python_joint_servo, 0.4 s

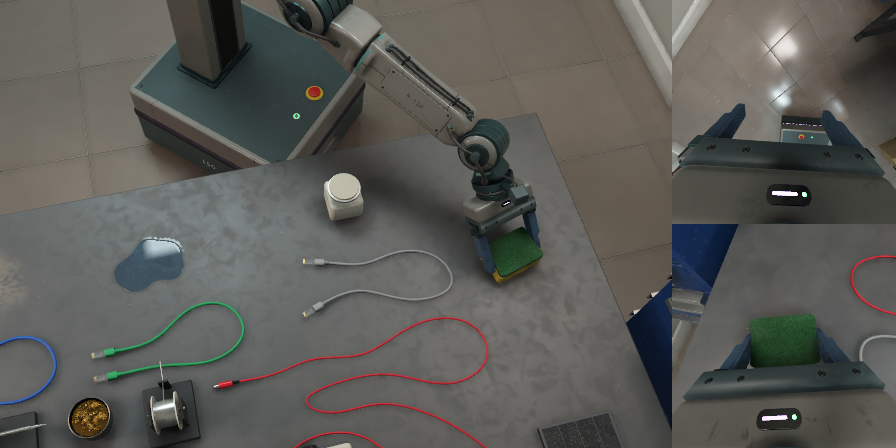R joints 50 5 26 -22 -40 39, 865 -378 22, 58 -33 -74, -49 -87 0, 85. L joints 44 0 63 0 -106 0, 724 240 122, 0 0 -100, 0 -100 0, 110. Torso joints 781. Camera 878 -1026 1230, -22 39 -89, 85 52 2
right.servo_j([0.876, 0.094, 0.453, -0.384, -0.691, 0.679])
right.gripper.move(0.085)
left.servo_j([0.767, 0.000, 1.092, -0.002, -1.858, 0.000])
left.gripper.move(0.110)
torso.move(0.781)

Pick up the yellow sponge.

right.servo_j([0.880, 0.095, 0.446, -0.384, -0.690, 0.678])
right.gripper.move(0.078)
left.servo_j([0.768, -0.001, 1.091, -0.002, -1.857, 0.000])
